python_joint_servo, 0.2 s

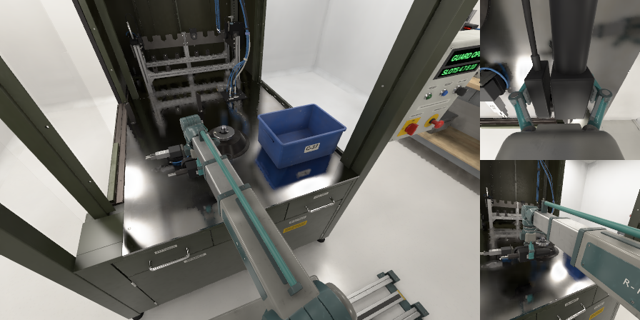R joints -8 95 110 110 0 -95 -84, 722 99 131, 1 0 -100, -100 -3 -1, 82. Torso joints 606. Camera 33 143 801, 68 -24 -69, -33 -94 0
arm.servo_j([-0.145, 1.663, 0.110, 0.110, 0.004, -1.656, -1.460])
arm.gripper.move(0.082)
torso.move(0.606)

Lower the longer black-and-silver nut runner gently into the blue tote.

arm.servo_j([-0.059, 1.730, 0.114, 0.114, 0.001, -1.724, -1.545])
arm.gripper.move(0.069)
